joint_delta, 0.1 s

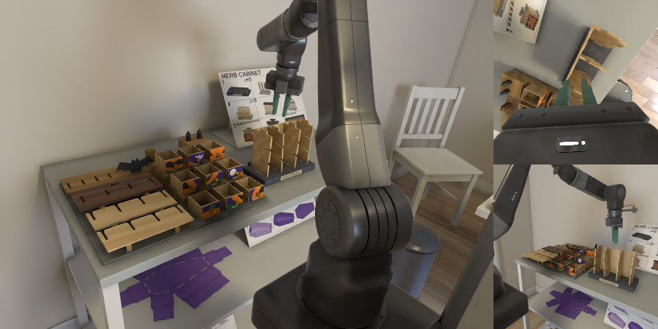R joints 25 40 68 0 65 34, 574 -308 214, 12 -6 -99, -85 -52 -7, 22. Torso joints 469. Base. Camera -162 448 547, 68 -58 -45, -62 -78 7

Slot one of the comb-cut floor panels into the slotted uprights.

R502483529505466406520 B500500500
